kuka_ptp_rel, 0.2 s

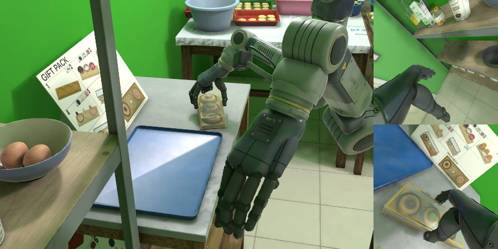R joints 85 7 -8 92 31 -76 -55, 257 -547 34, 0 0 -100, 91 -41 0, 78, tips 15 -1 124, 24 91 125, 6 92 125, -10 43 56, -22 41 51. L joints -25 55 31 89 -35 -97 0, 593 207 303, 0 0 -100, -94 -34 0, 96, tips 15 12 123, 21 -106 124, 4 -106 125, -13 -107 122, -28 -104 102. Torso joints 699. Base. Camera 881 632 726, -36 -79 -50, -90 43 -4

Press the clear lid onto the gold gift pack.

R: GRIP(82.4)
R: SET_thumb({thumb_x 0.0, thumb_y -3.4, thumb_z -0.2})
R: SET_index({index_x 0.1, index_y 3.1, index_z -0.1})
R: SET_middle({middle_x 0.1, middle_y 3.1, middle_z 0.1})
